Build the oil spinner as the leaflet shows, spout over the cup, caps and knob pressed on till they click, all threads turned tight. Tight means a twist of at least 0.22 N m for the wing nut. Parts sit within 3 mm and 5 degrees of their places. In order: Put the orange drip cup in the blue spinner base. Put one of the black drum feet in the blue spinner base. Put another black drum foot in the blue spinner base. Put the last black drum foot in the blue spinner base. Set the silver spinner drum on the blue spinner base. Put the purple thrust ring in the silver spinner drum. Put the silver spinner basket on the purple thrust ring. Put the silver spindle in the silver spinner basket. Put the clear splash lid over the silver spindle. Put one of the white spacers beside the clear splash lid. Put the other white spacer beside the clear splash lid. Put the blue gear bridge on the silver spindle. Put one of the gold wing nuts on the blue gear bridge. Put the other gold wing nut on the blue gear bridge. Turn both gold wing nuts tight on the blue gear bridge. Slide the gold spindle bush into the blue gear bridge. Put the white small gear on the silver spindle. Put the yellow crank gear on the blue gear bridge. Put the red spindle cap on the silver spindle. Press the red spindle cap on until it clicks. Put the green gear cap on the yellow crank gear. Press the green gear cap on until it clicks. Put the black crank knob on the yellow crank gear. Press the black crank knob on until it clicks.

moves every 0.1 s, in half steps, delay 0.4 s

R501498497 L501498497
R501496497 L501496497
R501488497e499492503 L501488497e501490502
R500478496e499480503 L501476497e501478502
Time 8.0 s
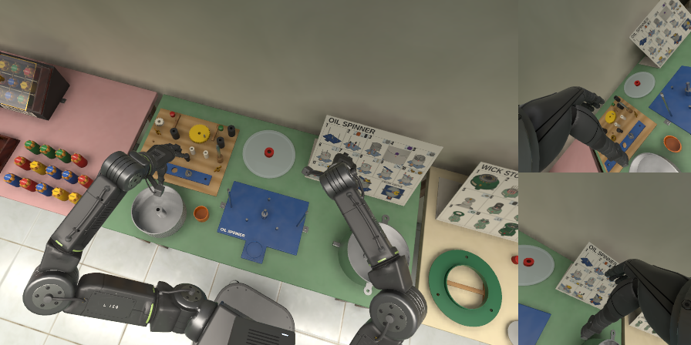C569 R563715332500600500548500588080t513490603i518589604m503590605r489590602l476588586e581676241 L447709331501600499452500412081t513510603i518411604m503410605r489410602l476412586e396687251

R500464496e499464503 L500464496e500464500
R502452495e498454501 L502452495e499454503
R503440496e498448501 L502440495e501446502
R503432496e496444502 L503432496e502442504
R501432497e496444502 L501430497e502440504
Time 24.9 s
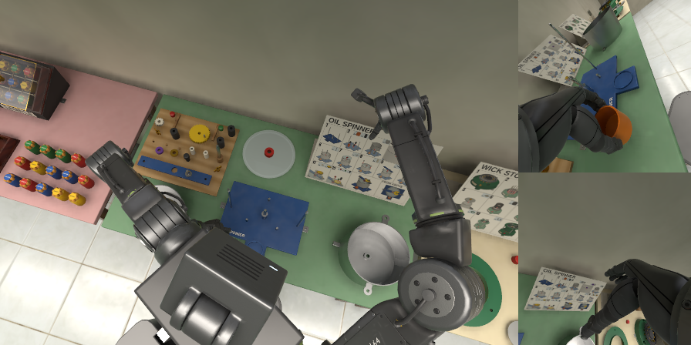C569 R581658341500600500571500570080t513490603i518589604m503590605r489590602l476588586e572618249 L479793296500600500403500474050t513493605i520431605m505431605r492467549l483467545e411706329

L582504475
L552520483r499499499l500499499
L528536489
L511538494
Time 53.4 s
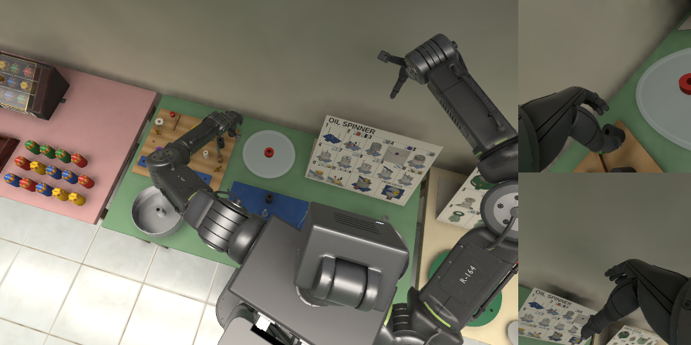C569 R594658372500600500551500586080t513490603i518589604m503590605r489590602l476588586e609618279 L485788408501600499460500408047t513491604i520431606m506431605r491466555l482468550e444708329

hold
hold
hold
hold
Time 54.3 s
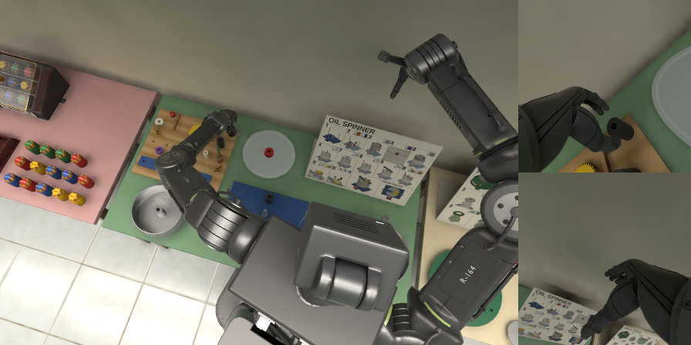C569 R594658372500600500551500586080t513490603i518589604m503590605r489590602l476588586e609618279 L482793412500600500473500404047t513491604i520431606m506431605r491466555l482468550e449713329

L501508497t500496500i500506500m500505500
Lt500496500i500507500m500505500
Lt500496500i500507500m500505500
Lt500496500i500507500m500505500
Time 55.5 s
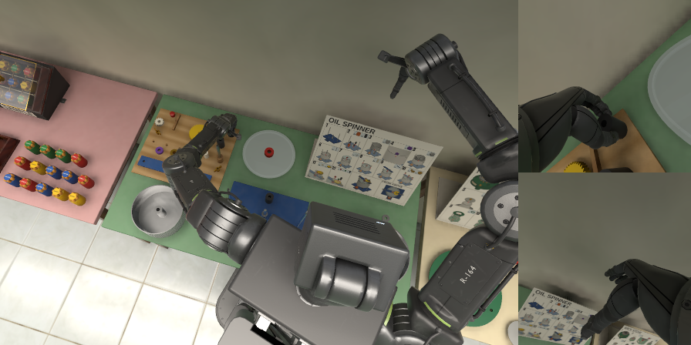C569 R594658372500600500551500586080t513490603i518589604m503590605r489590602l476588586e609618279 L482800412500600500474500404024t513481604i520446605m505444605r491466554l482467549e453716330

L573458458502514499500
L600466441502518499500r500500498l500500498
L616470429502520499500t502483495i499509497m500508497r500500498
L618470415500522500500t502481495i499510497m500509497r500500498l500499498
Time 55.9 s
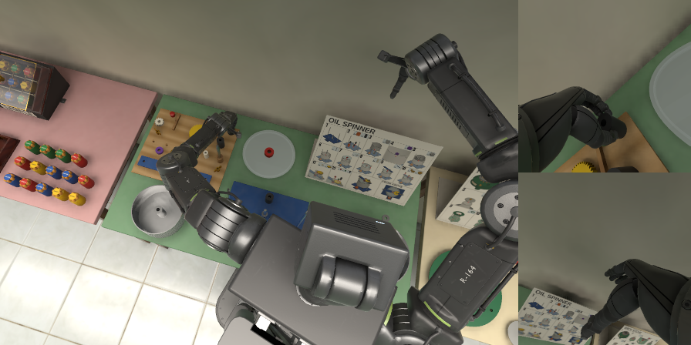C569 R594658372500600500551500586080t513490603i518589604m503590605r489590602l476588586e609618279 L483794411499600500472500404023t513480604i520446605m505443605r492466552l483467547e449713329

L613472402500522500500t502479493i498511496m500510496r500499498e496510484
L598474387499522498500t502479494i498511497
L581478373499524498500l500499499
L565482364499524498500r500499499
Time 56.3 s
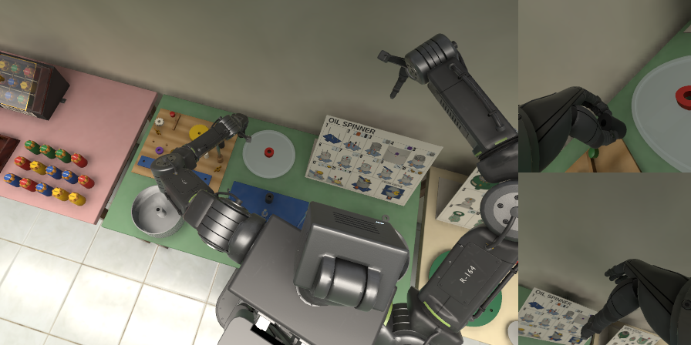C569 R594658372500600500551500586080t513490603i518589604m503590605r489590602l476588586e609618279 L496788404499600500464500407023t513480604i520446605m505444605r492466550l482467545e447713327

L549486357499524498500
L539486351499522498500
L533488348500522500500
L531488348500522500500
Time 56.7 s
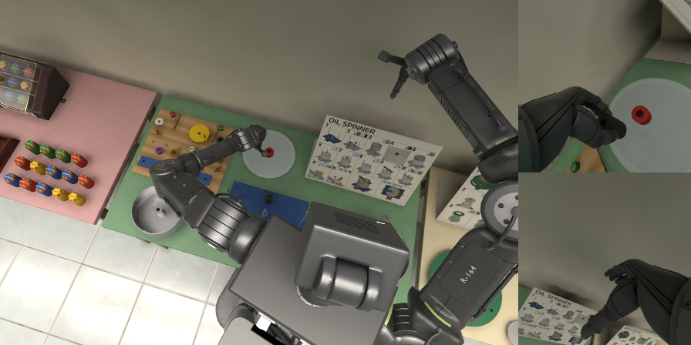C569 R594658372500600500551500586080t513490603i518589604m503590605r489590602l476588586e609618279 L513784385499600501451500413023t513480604i520446606m505444605r492466548l482466543e444715322

L531488348498522501500
L531488348497522499500
L529488349497522499500r499499499l500499500
L529488349499522498500e491514455
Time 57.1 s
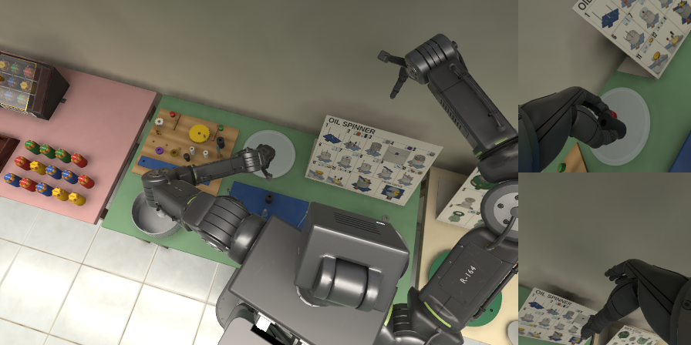C569 R594658371500600500551500586080t513490603i518589604m503590605r489590602l476588586e609618279 L519782362500600501441501419023t513480604i520446606m505444605r492465548l482466543e438715314

L530488351500522500500
L530490356500520500500
L529494366500520500500
L524512389499520498500
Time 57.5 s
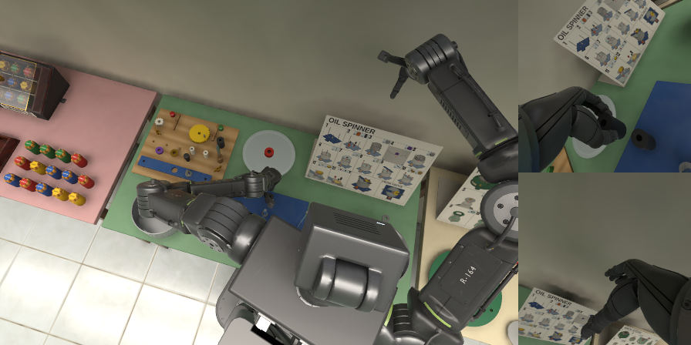C569 R594658372500600500551500586080t513490603i518589604m503590605r489590602l476588586e609618279 L524780338500600501431500427023t513480604i520446606m505444605r491464547l482465543e436717307

L516540421500518500500
L509562454498516501500
L505568477498512501500
L503556489
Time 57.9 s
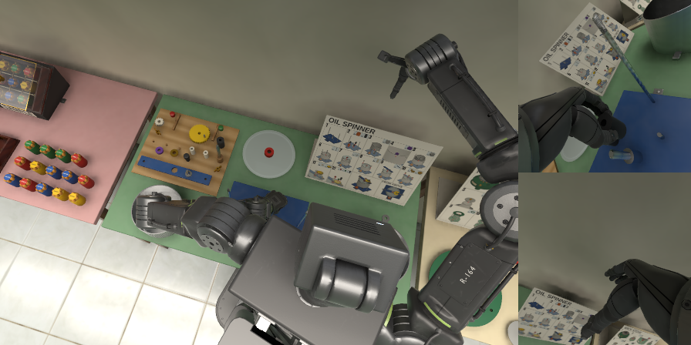C569 R594658371500600500551500586080t513490603i518589604m503590605r489590602l476588586e609618279 L528779316500600501424500435023t513480604i520446606m505444605r491464547l481465543e436721298

L502534495
L501516497500502500500
hold
hold
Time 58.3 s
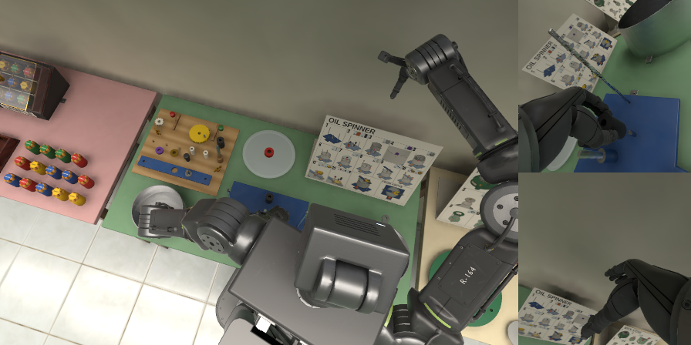C569 R594658371500600500551500586080t513490603i518589604m503590605r489590602l476588586e609618280 L530788308500600500418500442023t513480604i520446606m505444605r491464547l481465543e438724294

hold
L500504496496500497500
L501510493493500495500
L501516493
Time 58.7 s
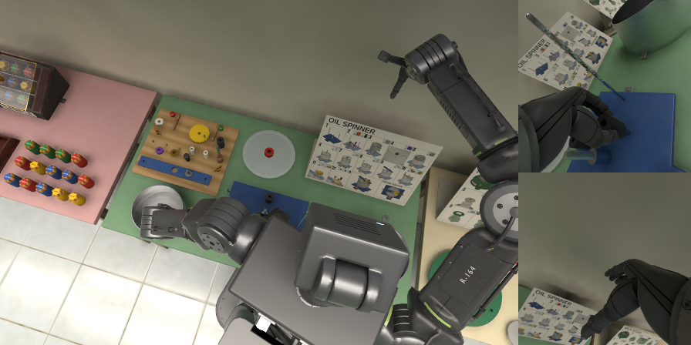C569 R594658371500600500551500586080t513490603i518589604m503590605r489590602l476588586e609618280 L530791308500600500418500443023t513480604i520446606m505444605r491464547l481465543e439724294

L500520496495500498500
L501526497
L501530497
L501528497
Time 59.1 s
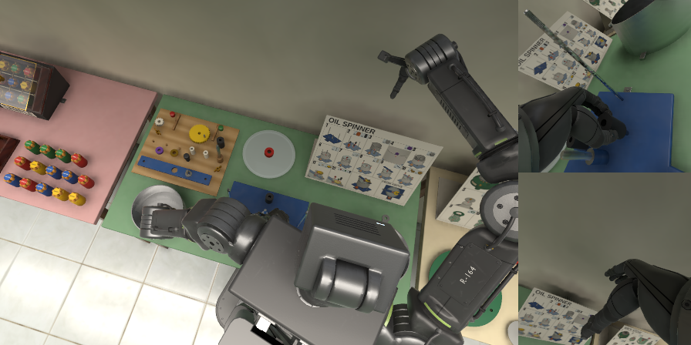C569 R594658372500600500551500586080t513490603i518589604m503590605r489590602l476588586e609618280 L530792307502600497418500443023t513480604i520446606m505444605r491464547l481465543e439724294

L501522497
L499514498
hold
hold
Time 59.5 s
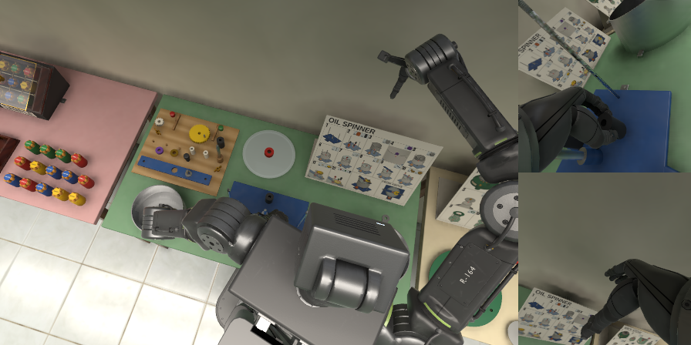C569 R594658372500600500551500586080t513490603i518589604m503590605r489590602l476588586e609618280 L530797307502600496418499443023t513480604i520446606m505444605r491464547l481465543e440725294

L501500497
hold
hold
Lt501489497i499505498m500505498
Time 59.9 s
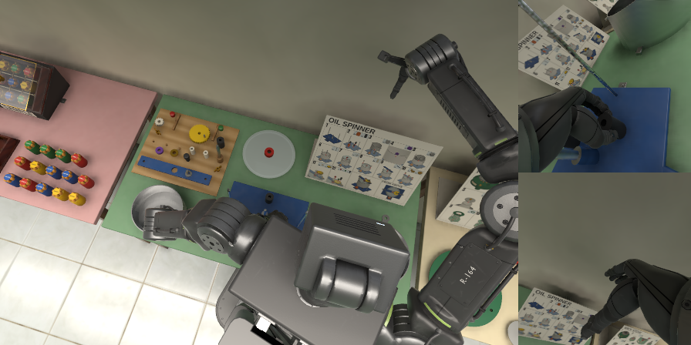C569 R594658371500600500551500586080t513490603i518589604m503590605r489590602l476588586e609618280 L530799307502600496418499443023t513480604i520446606m505444605r491464547l481465543e440726293

L501496497t499500500i500501500m500501500
Lt500501500i500499500m500499500
L501492497t500501500i500498500m500498500
L501474497t500501500i500498500m500497500
L499450498t500502500i500497500m500497500e486484519
L496420502t500507500i500490500m500492500r500501503l500501502e478474530
L491404512499500503500t500509500i500487500m500490500e474464539
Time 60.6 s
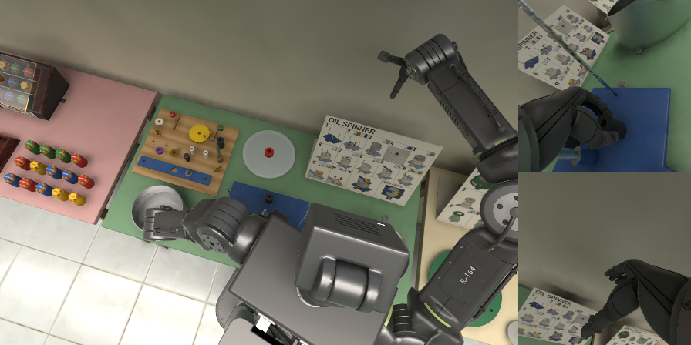C569 R594658371500600500551500586080t513490603i518589604m503590605r489590602l476588586e609618280 L530798307502600496418499443026t512482605i520445606m505443605r491464547l481465543e440726293

L475412537t500506500m500492500r500501506l501502504e468448554
L457430562r500501504l501501502
L440450590500500504500r500500503l501502503
L429462607r500500502l501501502
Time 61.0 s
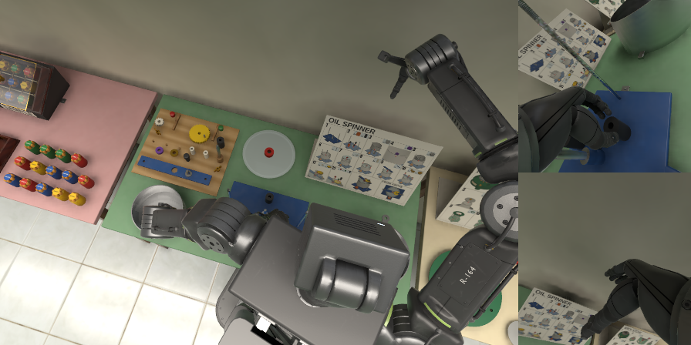C569 R594658371500600500551500586080t513490603i518589604m503590605r489590602l476588586e609618280 L530792307502600496418499443032t512485605i520441606m505439605r491464547l481465543e438724295

L423468617498500505500
L420470621r500500502l500500501
L419470622500502504500l500500501
L418470620500502504500l500500501
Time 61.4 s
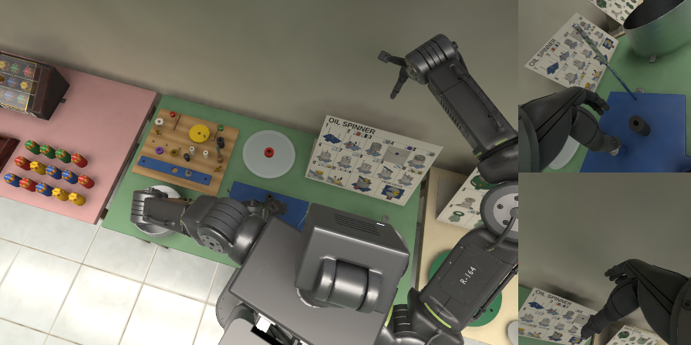C569 R594658371500600500551500586080t513490603i518589604m503590605r489590602l476588586e609618280 L524780316500600496418498443047t512491605i520431606m505431605r491466553l482467547e433714305

L419470622500500504500
L417470623498500505500
L417470623r500501500
L417468623500500504500
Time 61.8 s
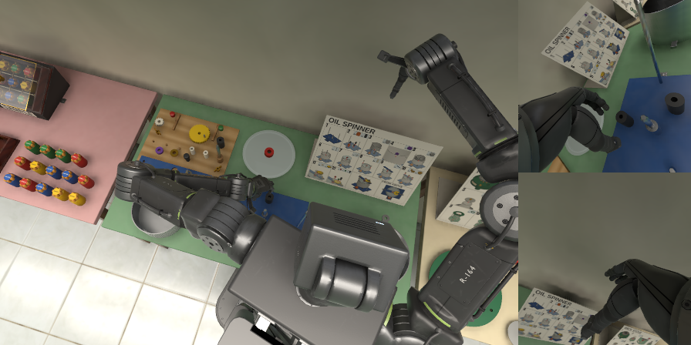C569 R594658372500600500551500586080t513490603i518589604m503590605r489590602l476588586e609618279 L510775338497600495418495444048t512491605i520430606m505431605r491466555l482468549e427691319

L417468623
L417468623499498503500
L420468624499498503500
L420470621499500503500
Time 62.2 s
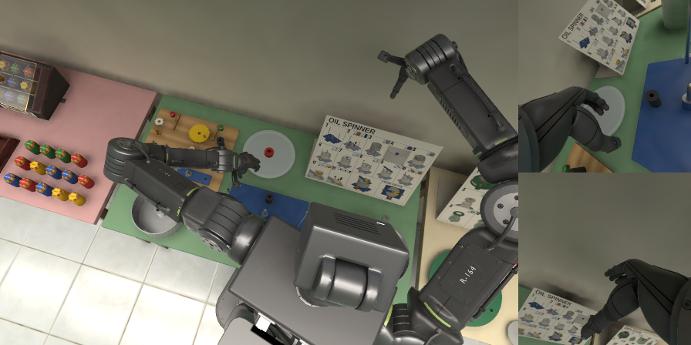C569 R594658372500600500551500586080t513490603i518589604m503590605r489590602l476588586e609618279 L499771355495600494417492444048t512491605i520430606m505431605r491466555l482468550e427680324

L425484617499500503500
L429506607500502504500
L443546584
L460584556500500504500
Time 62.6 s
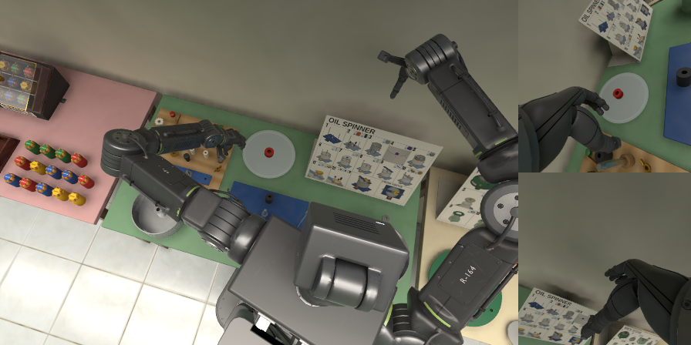C569 R594658371500600500551500586080t513490603i518589604m503590605r489590602l476588586e609618279 L484766378493600493418490443048t512491605i520430606m505431605r491467555l482468550e427676325

L480616529498500505500
L494632510
L502620499
L503596494i500501500
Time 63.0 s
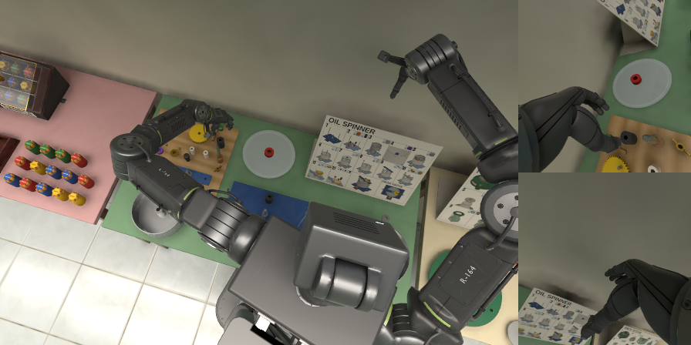C569 R594658372500600500551500586080t513490603i518589604m503590605r489590602l476588586e609618279 L473768395492599493418489444048t512491605i520430606m505431605r491467555l482468550e432689327

L504560491
hold
L502510495
hold
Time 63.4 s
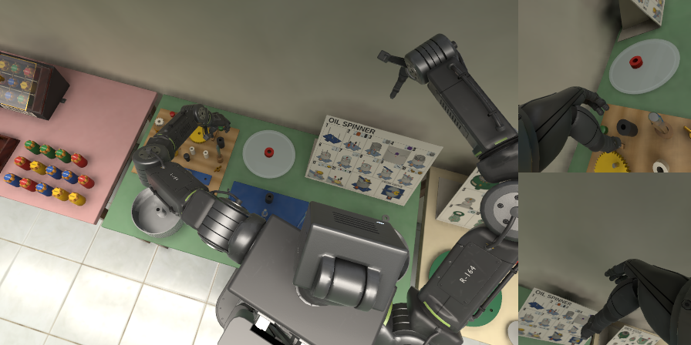C569 R594658372500600500551500586080t513490603i518589604m503590605r489590602l476588586e609618279 L471787399490599492418487444048t512491605i520430606m505431605r491467555l482468550e441705328

hold
hold
L501514497501500502500t500495500i500505500m500505500
L500530496
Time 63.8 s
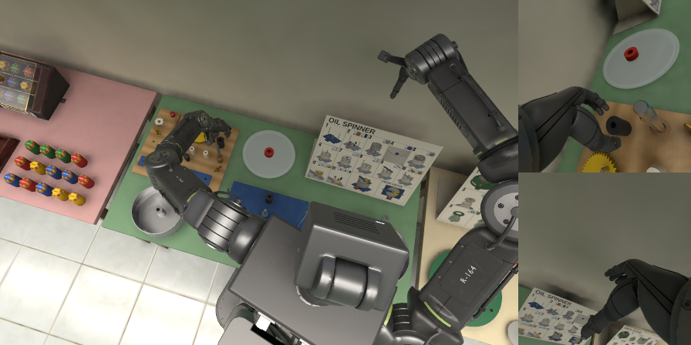C569 R594658371500600500551500586080t513490603i518589604m503590605r489590602l476588586e609618279 L471793398489599492418487444047t512491605i520431606m505431605r491467555l482468550e443708328

L502538495t500495500i500505500m500505500
L500532496501500502500t500496500i500506500m500505500
L500520496t500496500i500507500m500505500
Lt500496500i500507500m500505500
Lt500495500i500507500m500505500
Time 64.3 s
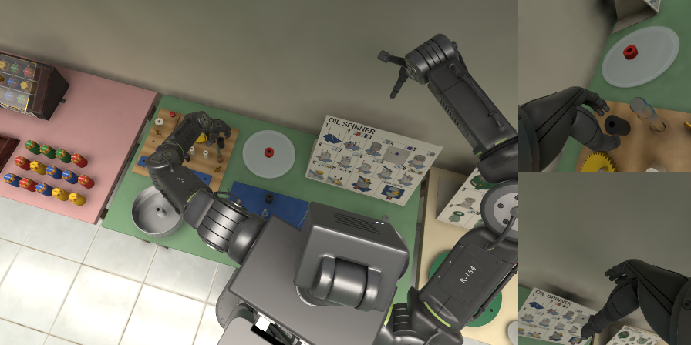C569 R594658372500600500551500586080t513490603i518589604m503590605r489590602l476588586e609618279 L471796398489599493418487444039t512487605i520435606m505435605r491467555l482468550e446710328

L501498497t500495500m500505500
Lt500500499i499502499m500506500
Lt501495499i499505499m500502499
Lt501486497i499508498m500504498r500499499l500499499
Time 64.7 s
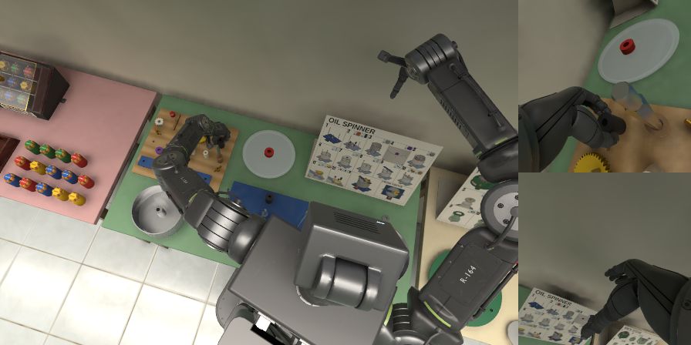C569 R594658372500600500551500586080t513490603i518589604m503590605r489590602l476588586e609618279 L471799398488599493418486444030t513483605i520442606m505440605r491467555l482468550e447712328

Lt502478495i499511497m500507497r500500497l501500498
L501486497t502482496i499509498m500506498
L501464497i498510497m499507497r500500498l501499498
L499432498t502483496m499508497r500500498l501500498
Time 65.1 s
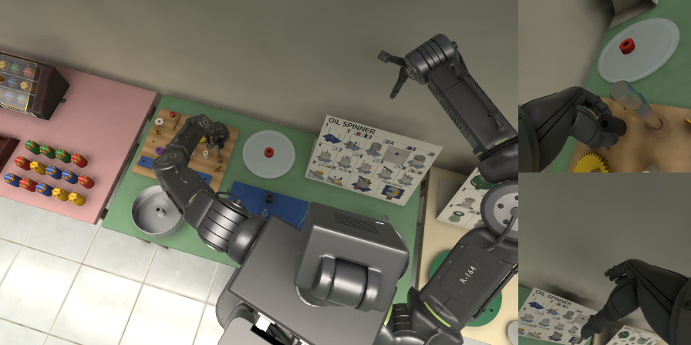C569 R594658372500600500551500586080t513490603i518589604m503590605r489590602l476588586e609618279 L471800398488599493419486444027t512483605i520445606m505444606r491467555l482468549e448712328

L501398497r500500498e441426500
L508380493t502481495i498511497r500500498l500500498
L522380486t503479494i498512496m500509497r500500498l500500498
L546400472t503478493m500510496r500500498
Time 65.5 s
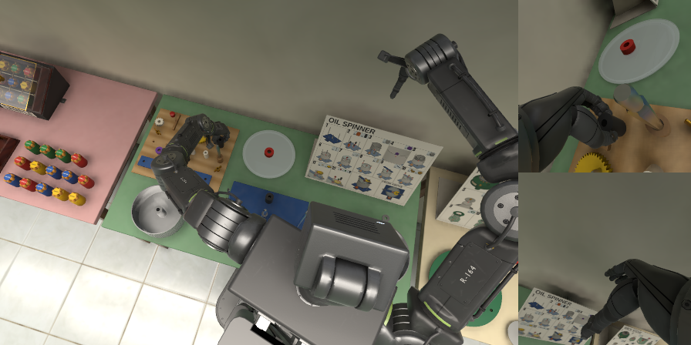C569 R594658372500600500551500586080t513490603i518589604m503590605r489590602l476588586e609618279 L471797398488599493419486444024t512481604i521445606m505443605r491466552l482467547e444709328

L576426456r500499498l500499498
L588450431r500499498l500499499
L583470402
L565482378
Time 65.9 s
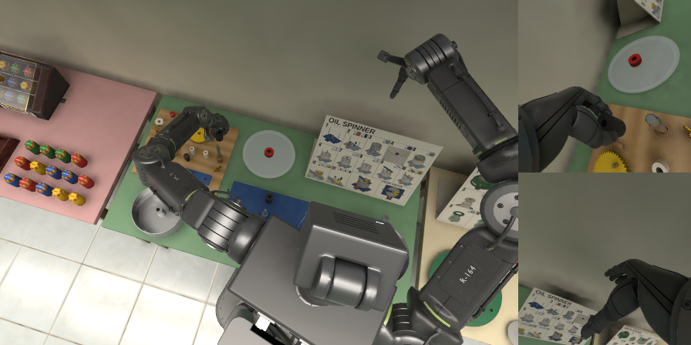C569 R594658371500600500551500586080t513490603i518589604m503590605r489590602l476588586e609618279 L472780397488599493419486444024t512481604i520446606m505444605r492466550l482467545e435695328

L548490359
L540492353
L535492348
L535492348
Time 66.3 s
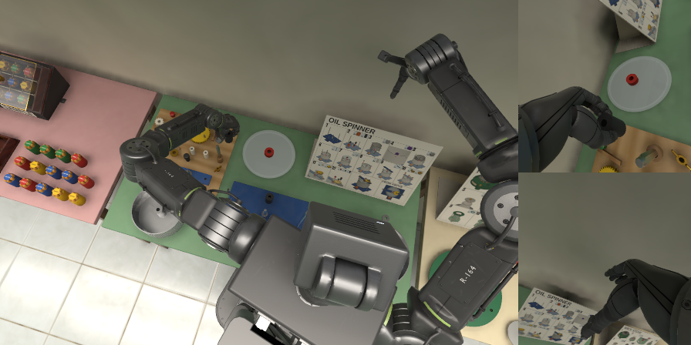C569 R594658372500600500551500586080t513490603i518589604m503590605r489590602l476588586e609618279 L483772389487599493419486444023t512480604i520446606m505444605r492466548l482466543e432689327

L535494348
L535494348
L534494349
L532492350
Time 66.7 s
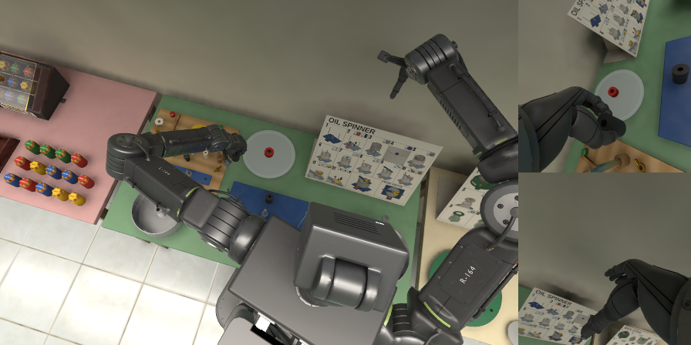C569 R594658371500600500551500586080t513490603i518589604m503590605r489590602l476588586e609618279 L490771365487599493419486443023t512480604i520446606m505444605r492466548l482466543e427676325

L533492352
L532506366
L527528387
L519560419499498498500
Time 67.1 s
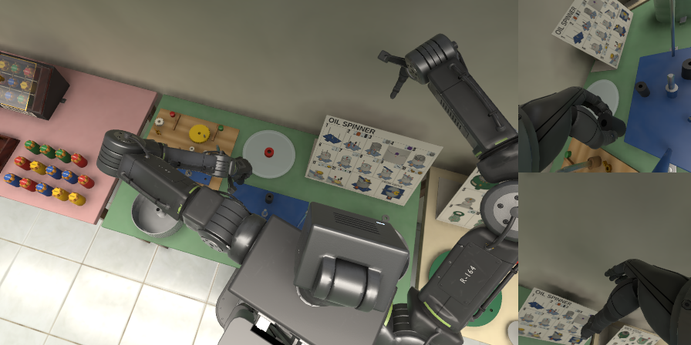C569 R594658372500600500551500586080t513490603i518589604m503590605r489590602l476588586e609618279 L495770341487599493419485444023t512480604i520446606m505444605r492466548l482466543e426674324

L512592450
L504604475499500498500
L502594487
L501568493
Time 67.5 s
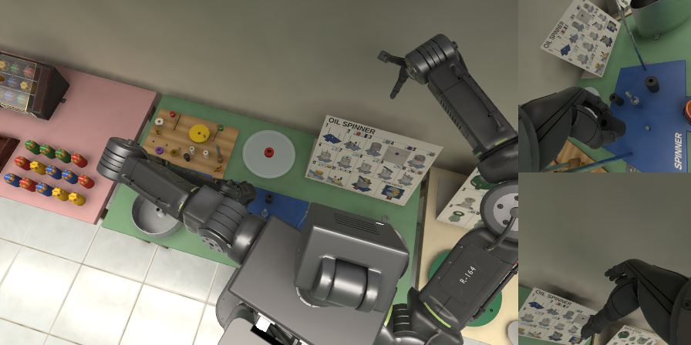C569 R594658371500600500551500586080t513490603i518589604m503590605r489590602l476588586e609618279 L499771322487599493419485444023t512480604i520446606m505444605r492466548l482466543e425680322

L502538495
L501516497
hold
hold
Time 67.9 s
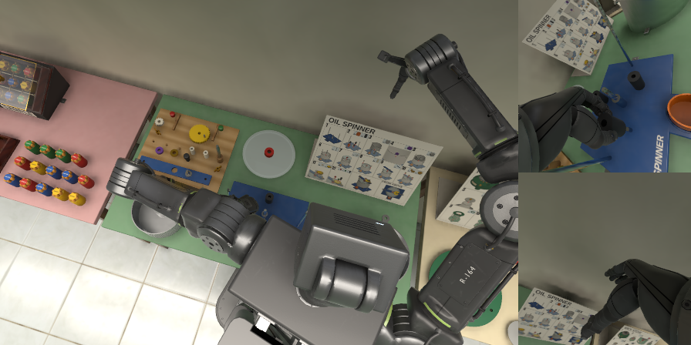C569 R594658372500600500551500586080t513490603i518589604m503590605r489590602l476588586e609618279 L501786316488599492419486444023t512480604i520446606m505444605r492466548l482466543e426695315

hold
L500504496502500495500
L499510494502500492500
L498516492502500492500
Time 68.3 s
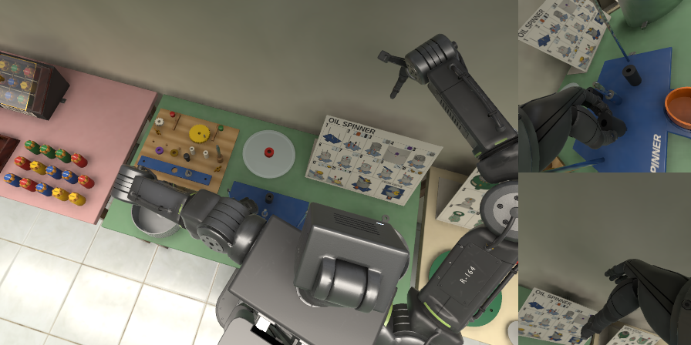C569 R594658371500600500551500586080t513490603i518589604m503590605r489590602l476588586e609618279 L501791316489599492418486444023t512480604i520446606m505444605r492466548l482466543e427699313

L499520494
L500524496
L501528497t504479494i498513496r500499499l500499499e507518496
L499528498
L499524498
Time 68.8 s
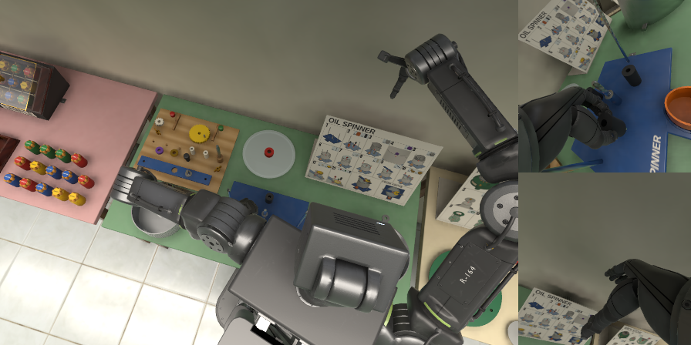C569 R594658372500600500551500586080t513490603i518589604m503590605r489590602l476588586e609618279 L501793316492599493418489444023t512480604i520446606m505444605r492466548l482466543e427700312

L501514497
hold
hold
L501500497
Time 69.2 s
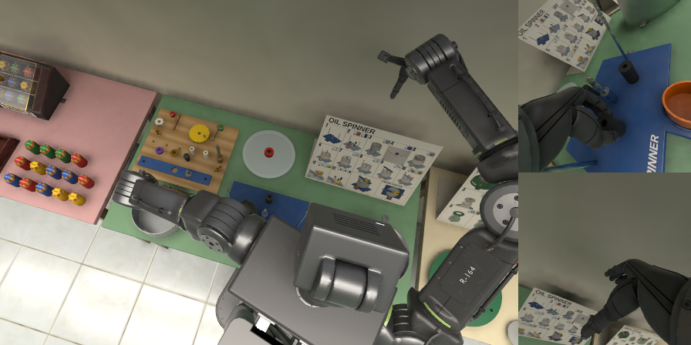C569 R594658372500600500551500586080t513490603i518589604m503590605r489590602l476588586e609618279 L501797316493599493418490444023t513481604i521446606m505444605r492465547l482465543e428703311

hold
hold
L501498497t501489498i499507498m500505498
L501496497t501500500i500500501m500501500
Lt500501500i500499500m500499500
